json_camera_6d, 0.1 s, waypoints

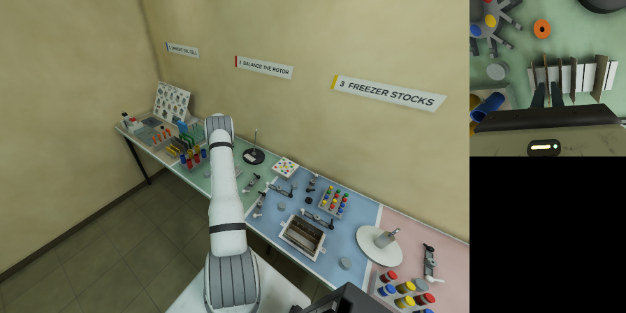R -90 20 1100, 0 74 67, 78 42 -46, 12. Base. Camera 1581, 0 -74 -67
{"arm": {"position": [-0.090, 0.020, 1.100], "rotation": [0.624, -0.522, 0.581, 0.781, 0.420, -0.462], "gripper": 0.012}, "base": [0.000, 0.000, 0.000]}

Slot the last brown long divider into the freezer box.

{"arm": {"position": [-0.090, 0.024, 1.104], "rotation": [0.624, -0.522, 0.581, 0.781, 0.420, -0.462], "gripper": 0.012}, "base": [0.000, 0.000, 0.000]}
